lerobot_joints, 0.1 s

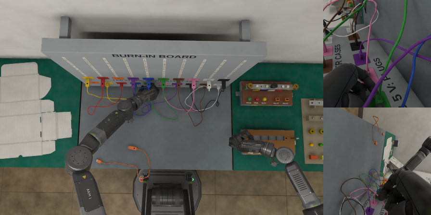R joints 10 75 -29 103 136 -45 -150, 410 -294 163, 73 34 -59, -43 90 0, 16, tips 17 25 106, 17 69 108, 7 44 74, -10 40 66, -21 39 60. L joints 73 28 -110 64 24 4 -6, 651 116 79, 80 1 -59, 2 100 4, 4, tips 19 -32 107, 19 -58 109, 6 -45 63, -10 -43 56, -22 -42 51. Torso joints 383. Base. Camera 384 61 1275, 13 -1 -99, 1 -100 1
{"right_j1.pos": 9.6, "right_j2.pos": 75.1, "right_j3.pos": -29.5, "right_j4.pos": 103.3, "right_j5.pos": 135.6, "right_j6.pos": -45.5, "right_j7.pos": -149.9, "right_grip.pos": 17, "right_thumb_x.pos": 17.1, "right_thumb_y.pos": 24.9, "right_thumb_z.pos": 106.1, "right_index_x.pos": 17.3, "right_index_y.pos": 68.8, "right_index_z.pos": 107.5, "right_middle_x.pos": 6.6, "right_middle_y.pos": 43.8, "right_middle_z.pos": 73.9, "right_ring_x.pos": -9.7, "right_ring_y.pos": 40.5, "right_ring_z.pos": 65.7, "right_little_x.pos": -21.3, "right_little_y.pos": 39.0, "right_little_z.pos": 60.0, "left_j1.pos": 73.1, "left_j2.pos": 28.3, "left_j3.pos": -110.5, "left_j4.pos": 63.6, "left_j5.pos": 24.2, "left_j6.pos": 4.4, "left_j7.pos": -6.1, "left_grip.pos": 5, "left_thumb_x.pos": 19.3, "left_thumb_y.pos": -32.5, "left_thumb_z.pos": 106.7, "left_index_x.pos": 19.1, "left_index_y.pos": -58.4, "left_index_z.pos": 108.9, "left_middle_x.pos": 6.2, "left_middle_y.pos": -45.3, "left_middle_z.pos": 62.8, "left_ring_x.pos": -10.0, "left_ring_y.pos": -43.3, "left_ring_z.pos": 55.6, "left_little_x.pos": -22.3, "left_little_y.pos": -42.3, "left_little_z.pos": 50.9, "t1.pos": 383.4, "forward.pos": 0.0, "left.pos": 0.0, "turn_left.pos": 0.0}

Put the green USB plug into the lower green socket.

{"right_j1.pos": 9.8, "right_j2.pos": 74.9, "right_j3.pos": -29.6, "right_j4.pos": 103.1, "right_j5.pos": 135.4, "right_j6.pos": -45.7, "right_j7.pos": -149.8, "right_grip.pos": 17, "right_thumb_x.pos": 17.1, "right_thumb_y.pos": 24.9, "right_thumb_z.pos": 106.1, "right_index_x.pos": 17.4, "right_index_y.pos": 68.8, "right_index_z.pos": 107.6, "right_middle_x.pos": 6.6, "right_middle_y.pos": 43.8, "right_middle_z.pos": 73.6, "right_ring_x.pos": -9.7, "right_ring_y.pos": 40.5, "right_ring_z.pos": 65.3, "right_little_x.pos": -20.6, "right_little_y.pos": 38.8, "right_little_z.pos": 60.7, "left_j1.pos": 80.2, "left_j2.pos": 23.6, "left_j3.pos": -123.8, "left_j4.pos": 59.0, "left_j5.pos": 28.8, "left_j6.pos": 9.8, "left_j7.pos": 3.6, "left_grip.pos": 0, "left_thumb_x.pos": 19.8, "left_thumb_y.pos": -51.1, "left_thumb_z.pos": 96.4, "left_index_x.pos": 22.0, "left_index_y.pos": -38.8, "left_index_z.pos": 96.0, "left_middle_x.pos": 6.3, "left_middle_y.pos": -45.3, "left_middle_z.pos": 62.9, "left_ring_x.pos": -10.3, "left_ring_y.pos": -42.5, "left_ring_z.pos": 55.8, "left_little_x.pos": -22.0, "left_little_y.pos": -42.3, "left_little_z.pos": 51.1, "t1.pos": 383.4, "forward.pos": 0.0, "left.pos": 0.0, "turn_left.pos": 0.0}
